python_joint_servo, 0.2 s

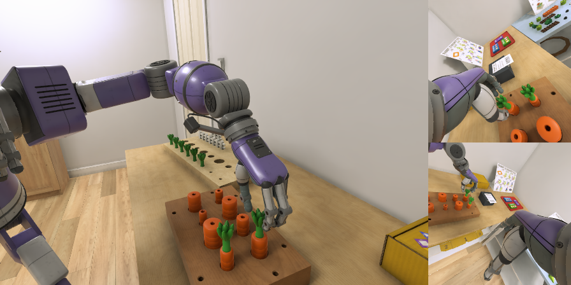R joints 157 20 -79 131 -87 100 -70, 355 16 282, 0 0 -100, 100 0 0, 96, tips 15 -12 123, 21 106 124, 4 106 125, -13 107 122. L joints -39 126 68 84 97 -46 4, 646 267 134, 1 2 -100, -91 42 0, 41, tips 15 -19 124, 24 -75 125, 6 -75 125, -10 -40 66. Torso joints 304. Base. Camera 781 -59 391, -53 78 -32, 84 55 -5
right.servo_j([2.739, 0.357, -1.373, 2.283, -1.513, 1.747, -1.218])
right.gripper.move(0.096)
right.move_thumb(0.015, -0.012, 0.123)
right.move_index(0.021, 0.106, 0.124)
right.move_middle(0.004, 0.106, 0.125)
right.move_ring(-0.013, 0.107, 0.122)
left.servo_j([-0.681, 2.205, 1.187, 1.462, 1.693, -0.801, 0.075])
left.gripper.move(0.041)
left.move_thumb(0.015, -0.019, 0.124)
left.move_index(0.024, -0.075, 0.125)
left.move_middle(0.006, -0.075, 0.125)
left.move_ring(-0.010, -0.040, 0.066)
torso.move(0.304)
base.move(0.000, 0.000, 0.000)

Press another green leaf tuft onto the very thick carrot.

right.servo_j([2.740, 0.356, -1.373, 2.283, -1.513, 1.747, -1.217])
left.servo_j([-0.609, 2.178, 1.192, 1.484, 1.714, -0.870, 0.080])
left.gripper.move(0.034)
left.move_thumb(0.015, -0.025, 0.123)
left.move_index(0.024, -0.071, 0.125)
left.move_middle(0.006, -0.071, 0.125)
left.move_ring(-0.010, -0.040, 0.065)
